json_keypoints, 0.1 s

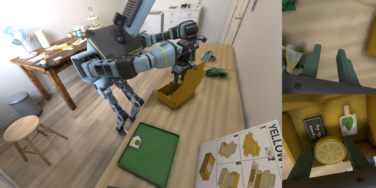R 567 57 123, 0 -1 -100, -16 -99 1, 54. L 535 300 151, 26 -4 -96, -15 -99 0, 28. Base. Camera 836 -555 594, -53 54 -66, 75 66 -7
{"right": {"points": [567.4, 58.2, 243.5, 572.5, 93.2, 123.0, 561.1, 20.4, 124.0]}, "left": {"points": [503.0, 304.7, 266.2, 531.2, 276.3, 150.5, 538.3, 324.2, 150.6]}, "base": [0.0, 0.0, 0.000]}

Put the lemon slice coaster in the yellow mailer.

{"right": {"points": [578.4, 86.2, 213.2, 584.5, 116.2, 92.8, 574.2, 53.3, 93.6]}, "left": {"points": [503.1, 304.3, 265.9, 531.3, 275.9, 150.2, 538.4, 323.8, 150.3]}, "base": [0.0, -0.1, 0.000]}
